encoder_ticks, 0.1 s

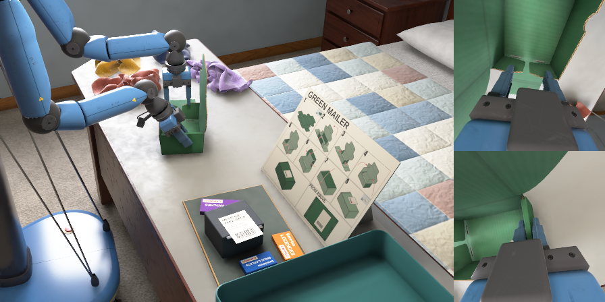R joints -21 -3 93 -15 -62 38, 512 -102 55, 53 -4 -85, -20 -98 -8, 17. L joints -14 18 78 0 -96 -87, 532 104 84, 0 1 -100, -98 19 0, 63. Torso joints 690. Base. Camera 191 -1535 1022, 25 78 -57, 95 -30 1
1804,2018,3105,1876,1344,2480,17,1889,2250,2940,2044,955,1058,63,690,0,0,2048

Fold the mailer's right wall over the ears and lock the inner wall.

1806,2020,3105,1873,1338,2478,9,1889,2250,2932,2045,960,1058,64,690,0,0,2048
